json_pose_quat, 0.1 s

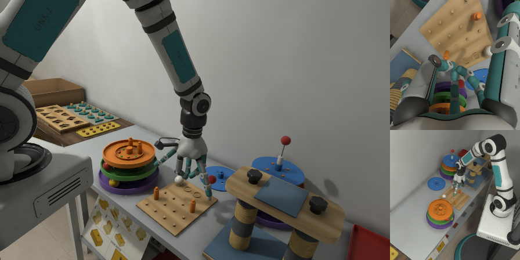R 426 -235 136, 0 1 -100, 96 -27 0, 4, tips 0 -9 141, 108 -35 134, 7 8 142, -7 9 142, -108 -35 133. Base. Camera -172 -459 583, 86 31 -40, 37 -92 9
{"arm": {"position": [0.426, -0.235, 0.136], "rotation": [0.003, -0.797, -0.604, -0.003], "gripper": 0.004, "thumb": [0.000, -0.009, 0.141], "index": [0.108, -0.035, 0.134], "middle": [0.007, 0.008, 0.142], "ring": [-0.007, 0.009, 0.142], "little": [-0.108, -0.035, 0.133]}, "base": [0.000, 0.000, 0.000]}

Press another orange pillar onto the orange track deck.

{"arm": {"position": [0.418, -0.264, 0.106], "rotation": [0.001, -0.797, -0.604, 0.000], "gripper": 0.025, "thumb": [0.000, -0.021, 0.147], "index": [0.113, -0.036, 0.129], "middle": [0.012, 0.017, 0.147], "ring": [-0.012, 0.017, 0.147], "little": [-0.113, -0.037, 0.129]}}
